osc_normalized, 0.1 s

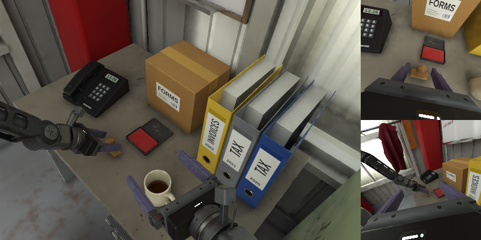R 286 -361 1011, 80 54 -26, 54 -84 -6, 110. L 547 -186 753, 48 -47 -74, -69 -72 0, 66. Camera 11 -371 1486, 65 -6 -75, -3 -100 5

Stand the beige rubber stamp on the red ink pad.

[0.000, 0.000, 0.000, 0.000, 0.000, 0.000, -1.00, 0.020, -0.017, -0.028, 0.000, 0.000, 0.000, -0.20]
